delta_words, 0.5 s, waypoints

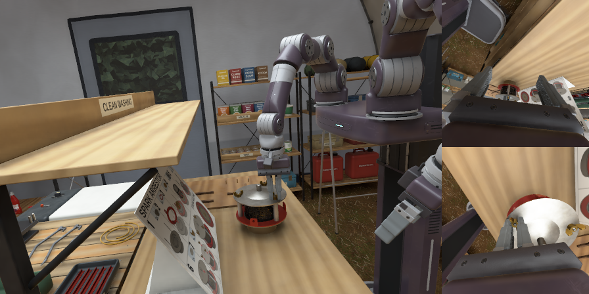R 133 354 759, 1 100 0, -99 1 12, 13. L 321 303 465, -26 87 41, -84 1 -54, 94. Base. Camera 1271, -2 23 97, 99 10 0

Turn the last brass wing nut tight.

R right 0 cw 23 close 13 L away 1 tipaway 0 B500500500
